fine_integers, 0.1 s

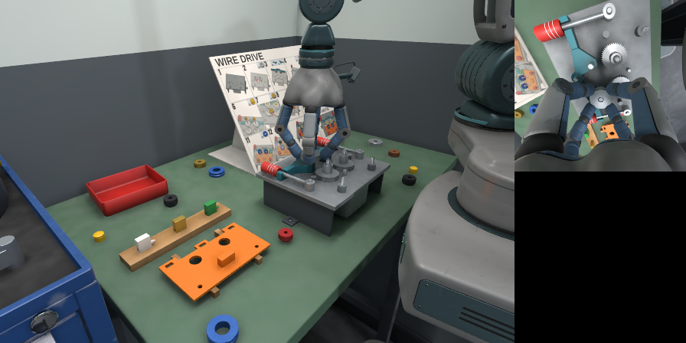R 383 -4 116, 0 0 -100, -37 93 0, 33, tips 0 -26 157, 27 0 157, 0 27 157, -25 0 157. Base. Camera 133 524 364, 52 -72 -45, -82 -58 -1
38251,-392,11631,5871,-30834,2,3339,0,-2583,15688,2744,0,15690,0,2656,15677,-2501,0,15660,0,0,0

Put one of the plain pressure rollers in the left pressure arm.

38253,-392,10824,5872,-30841,-3,1856,0,-1671,15348,1167,0,15019,0,1067,14980,-1094,0,15027,-3,1,-1
